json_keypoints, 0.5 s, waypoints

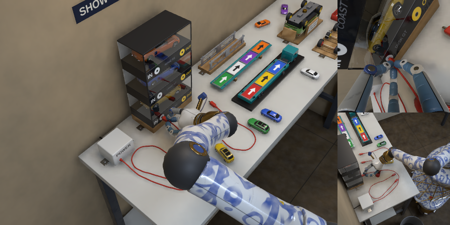R 673 -23 58, 83 20 -53, -52 -12 -85, 5, tips 0 -8 147, 8 5 147, -13 7 147. Base. Camera -7 395 955, 58 -35 -73, -57 -82 -6
{"arm": {"points": [574.1, -46.2, 121.6, 679.6, -21.1, 68.8, 666.7, -24.1, 47.5], "thumb": [0.0, -7.9, 147.2], "index": [8.3, 4.6, 147.0], "middle": [-12.5, 6.9, 146.9]}, "base": [0.0, 0.0, 0.000]}

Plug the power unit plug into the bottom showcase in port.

{"arm": {"points": [579.7, -42.9, 122.4, 684.3, -17.9, 68.2, 674.1, -20.2, 51.2], "thumb": [0.0, -2.4, 144.0], "index": [0.9, 0.9, 142.8], "middle": [-3.5, 2.0, 142.8]}, "base": [0.0, 0.1, 0.000]}
